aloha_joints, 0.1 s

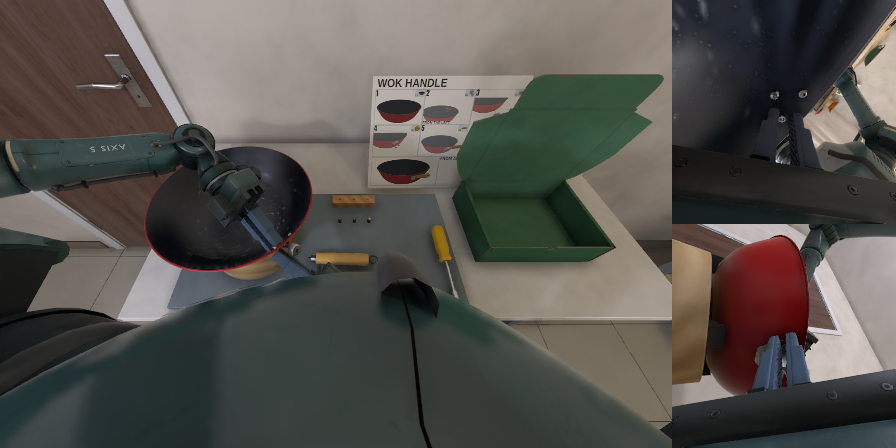R joints 13 16 -73 94 14 34 60, 280 157 965, 27 85 45, -63 -20 75, 7. L joints 71 70 -92 111 -42 72 16, 297 177 985, -45 -72 -52, 9 -62 78, 13. Torso joints 447. Base. Head 12 55. Camera 100 15 1364, 56 12 -82, 21 -98 0
[1.244, 1.213, -1.611, 1.942, -0.736, 1.252, 0.273, 0.12, 0.218, 0.283, -1.273, 1.649, 0.242, 0.591, 1.054, 0.06, 0.447, 0.000, 0.000, 0.000, 0.210, 0.961]

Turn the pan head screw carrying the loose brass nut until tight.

[1.299, 1.210, -1.678, 1.940, -0.717, 1.240, 0.777, 0.12, 0.219, 0.283, -1.274, 1.648, 0.242, 0.590, 1.054, 0.00, 0.447, 0.000, 0.000, 0.000, 0.210, 0.960]
